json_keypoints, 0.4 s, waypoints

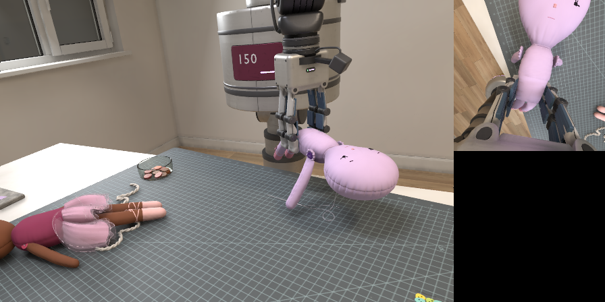R 360 181 120, -1 0 -100, 79 -61 0, 49. Camera 950 370 339, -79 -49 -36, -49 87 -11
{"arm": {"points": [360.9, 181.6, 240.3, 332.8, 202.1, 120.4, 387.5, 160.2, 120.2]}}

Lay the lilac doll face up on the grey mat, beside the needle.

{"arm": {"points": [389.6, 221.6, 189.8, 363.8, 241.4, 69.8, 416.1, 202.1, 69.9]}}
